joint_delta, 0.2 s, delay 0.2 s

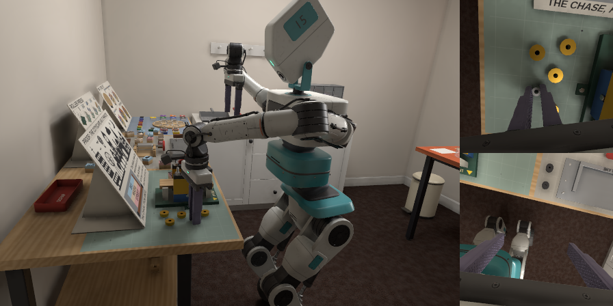R joints 138 57 -90 125 -44 106 -105, 261 -216 1082, 0 0 -100, 0 -100 0, 128. L joints 112 41 -121 89 107 -74 51, 514 256 854, 0 0 -100, 17 -99 0, 16. Torso joints 282. Base. Camera 676 1054 1327, -30 -90 -31, -95 29 5

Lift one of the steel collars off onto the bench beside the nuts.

L499498501498501499499518
